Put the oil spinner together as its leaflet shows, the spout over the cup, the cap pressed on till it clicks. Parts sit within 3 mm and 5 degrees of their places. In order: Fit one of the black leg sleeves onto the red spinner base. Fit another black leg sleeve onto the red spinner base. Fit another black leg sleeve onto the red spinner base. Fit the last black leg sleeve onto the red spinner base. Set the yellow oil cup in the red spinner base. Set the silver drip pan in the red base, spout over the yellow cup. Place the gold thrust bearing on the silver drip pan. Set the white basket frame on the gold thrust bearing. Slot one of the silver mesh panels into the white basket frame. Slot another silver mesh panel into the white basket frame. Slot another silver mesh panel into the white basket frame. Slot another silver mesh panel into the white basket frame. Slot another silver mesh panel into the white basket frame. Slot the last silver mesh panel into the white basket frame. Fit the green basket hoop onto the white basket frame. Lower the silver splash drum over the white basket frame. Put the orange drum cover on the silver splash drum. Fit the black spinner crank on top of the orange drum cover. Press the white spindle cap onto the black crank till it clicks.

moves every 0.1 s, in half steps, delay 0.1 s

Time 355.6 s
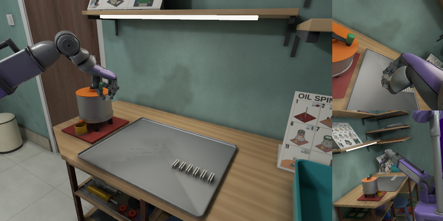C523 R440563439501600501578499562012t515535621i523561623m506562622r492529564l483531557e401525408

R434450591501480503500
R433456593502480501500
R434466595502480501500
R436476596502480501500
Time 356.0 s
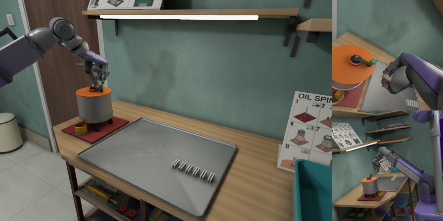C523 R426554460500600501568499573012t515535621i523561623m506562622r492529564l483531557e393518421

R441492589502482501500
R448510579504484501500
R462526559504488501500
R473534539502492501500
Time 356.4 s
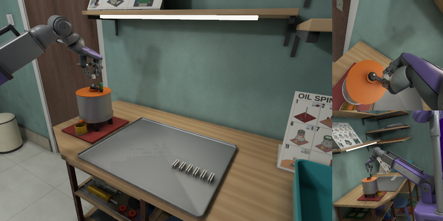C523 R417556474500600502561498579012t515535621i523561623m506562622r492529564l483531557e387518433

R484530520502494501500
R493522508
R500510500
hold
